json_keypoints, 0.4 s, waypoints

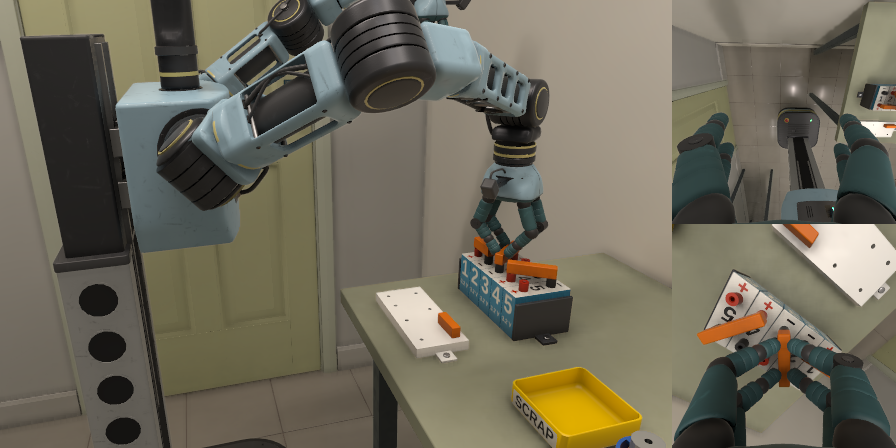R 515 -248 105, 1 0 -100, -58 81 -1, 6, tips 19 -11 128, 19 11 128, -19 11 128, -19 -11 128. L 548 152 360, 0 0 -100, 0 -100 0, 112, tips 19 66 131, 19 -66 131, -19 -66 131, -19 66 131. Base. Camera 55 -945 434, 24 91 -34, 96 -26 -2
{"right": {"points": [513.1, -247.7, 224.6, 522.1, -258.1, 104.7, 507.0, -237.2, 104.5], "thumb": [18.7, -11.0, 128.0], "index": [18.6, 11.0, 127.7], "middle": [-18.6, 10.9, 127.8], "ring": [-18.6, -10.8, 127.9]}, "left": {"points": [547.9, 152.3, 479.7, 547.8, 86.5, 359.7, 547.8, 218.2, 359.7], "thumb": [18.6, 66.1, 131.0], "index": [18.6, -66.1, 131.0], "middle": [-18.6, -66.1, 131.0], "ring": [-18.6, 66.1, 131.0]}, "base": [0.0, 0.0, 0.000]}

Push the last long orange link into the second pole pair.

{"right": {"points": [517.0, -248.1, 221.1, 524.4, -258.3, 101.1, 509.7, -237.8, 101.1], "thumb": [18.8, -12.4, 128.3], "index": [18.6, 13.2, 127.9], "middle": [-18.6, 12.3, 128.2], "ring": [-18.6, -12.2, 128.4]}, "left": {"points": [549.3, 152.1, 479.5, 549.3, 86.3, 359.4, 549.2, 218.0, 359.5]}, "base": [0.6, 0.0, 0.001]}
